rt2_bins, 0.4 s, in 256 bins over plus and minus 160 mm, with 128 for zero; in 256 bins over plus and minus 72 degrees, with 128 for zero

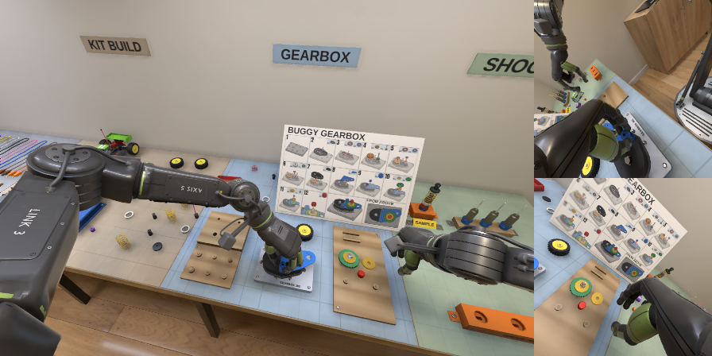R 456 -234 114, -1 -1 -100, 100 0 -1, 30, tips 15 25 124, 24 69 126, 6 69 125, -10 40 66, -21 39 59. L 412 43 75, 1 -1 -100, 21 98 -1, 9, tips 15 -35 124, 24 -58 125, 7 -60 124, -10 -42 56, -22 -41 51. Base. Camera 106 16 625, 74 16 -65, 21 -98 0

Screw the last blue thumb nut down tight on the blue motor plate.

0 128 128 128 128 128 128 175 128 128 128 128 128 128 128 128 128 128 128 128 128 128 128 128 128 123 128 128 128 255 128 128 128 128 128 128 128 128 128 128 128 128 128 128 128 128 128 128
